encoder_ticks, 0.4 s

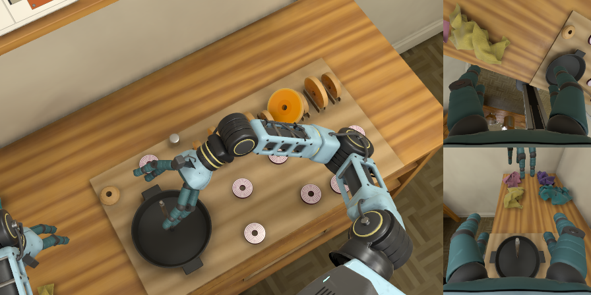R joints 41 43 -27 120 85 -66 74, 484 -52 303, 32 82 -47, 93 -36 0, 112, tips 19 -66 131, 19 66 131, -19 56 132, -19 -59 131. L joints 108 25 -98 54 -77 99 -61, 596 203 293, 0 0 -100, 0 -100 0, 112, tips 19 66 131, 19 -66 131, -19 -66 131, -19 66 131. Torso joints 734. Base. Camera 145 127 1408, 25 -29 -92, -78 -62 -2
2519,2534,1736,3411,3018,1300,2888,112,19,-66,131,19,66,131,-19,56,132,-19,-59,131,3278,2329,933,2662,1178,3179,1357,112,19,66,131,19,-66,131,-19,-66,131,-19,66,131,734,0,0,2048

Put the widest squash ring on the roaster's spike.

2469,2611,1794,3401,3096,1265,2809,112,19,-66,131,19,66,131,-19,66,131,-19,-66,131,3278,2329,933,2662,1178,3179,1358,112,19,66,131,19,-66,131,-19,-66,131,-19,66,131,734,0,0,2048
